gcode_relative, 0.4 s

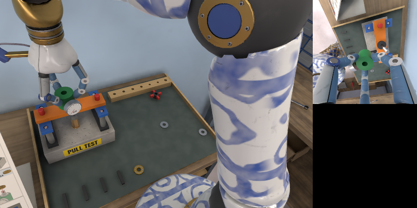R 449 212 1073, -1 0 -100, 72 -69 0, 34, tips 0 -24 146, 22 13 145, -22 12 146. Base. Camera 42 229 1453, 56 -40 -73, -47 -88 11

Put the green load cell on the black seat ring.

G91 G1 X57.2 Y-9.1 Z9.4 A0.1 B0.2 C-13.2 S19.0
